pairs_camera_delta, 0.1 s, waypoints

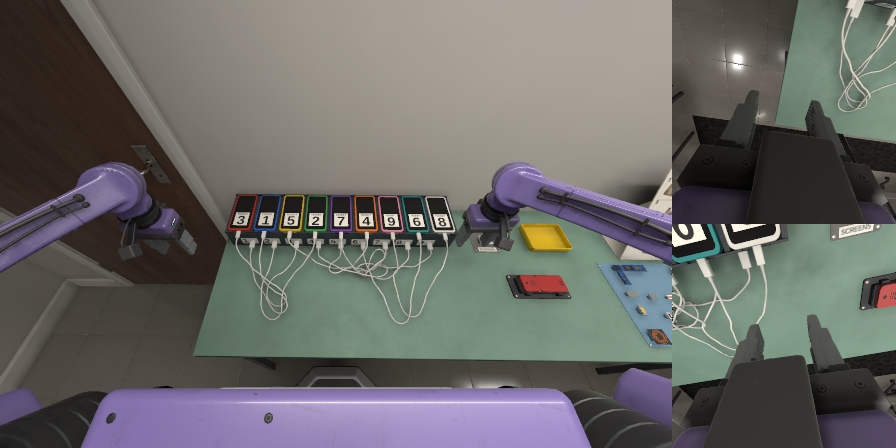R 353 42 653, 3 57 82, 100 0 -4, 53. L -382 56 606, 0 57 82, 100 1 -1, 57. Base. Head 0 55. Camera 1541, 0 -57 -82

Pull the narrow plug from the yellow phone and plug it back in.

R: position x=+40 y=+21 z=-49 rotation rx=-0.6 ry=-1.3 rz=+0.9 grip=+5 | L: position x=-1 y=+0 z=+0 rotation rx=-0.2 ry=-0.1 rz=+0.1 | base forward=+0 left=+0 turn_left=+0.1 | head pan=+0.2 tilt=-0.1
